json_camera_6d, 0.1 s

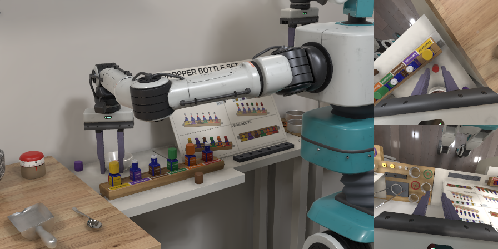R 369 -216 1703, 2 96 29, -84 17 -52, 38. L -204 120 1405, 2 96 29, -100 3 -6, 38. Base. Camera 554, -2 -96 -29
{"right": {"position": [0.369, -0.216, 1.703], "rotation": [0.546, 0.234, -0.804, -0.838, 0.174, -0.518], "gripper": 0.038}, "left": {"position": [-0.204, 0.120, 1.405], "rotation": [0.068, 0.285, -0.956, -0.998, 0.034, -0.061], "gripper": 0.038}, "base": [0.000, 0.000, 0.000]}

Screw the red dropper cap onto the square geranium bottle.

{"right": {"position": [0.369, -0.216, 1.703], "rotation": [0.546, 0.234, -0.805, -0.838, 0.174, -0.518], "gripper": 0.038}, "left": {"position": [-0.204, 0.139, 1.411], "rotation": [0.067, 0.285, -0.956, -0.998, 0.034, -0.060], "gripper": 0.038}, "base": [0.000, 0.000, 0.000]}
